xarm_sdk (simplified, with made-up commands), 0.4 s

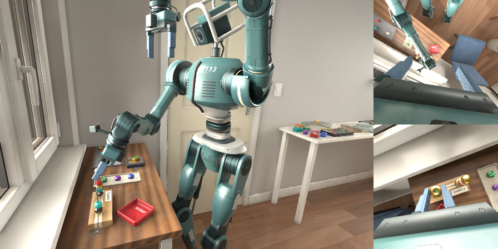R 563 -22 933, 45 -24 -86, -48 -88 -1, 28. L 351 37 1335, 0 0 -100, 0 100 0, 110. Base. Camera 751 637 1287, -64 -72 -26, -75 65 4
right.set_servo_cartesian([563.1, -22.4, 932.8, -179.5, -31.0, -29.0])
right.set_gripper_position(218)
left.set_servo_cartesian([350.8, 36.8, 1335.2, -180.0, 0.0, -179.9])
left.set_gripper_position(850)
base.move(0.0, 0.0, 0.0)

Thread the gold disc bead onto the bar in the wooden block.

right.set_servo_cartesian([573.8, -8.8, 924.1, -178.9, -31.0, -29.2])
right.set_gripper_position(0)
left.set_servo_cartesian([350.6, 36.5, 1335.2, -179.9, 0.0, -179.9])
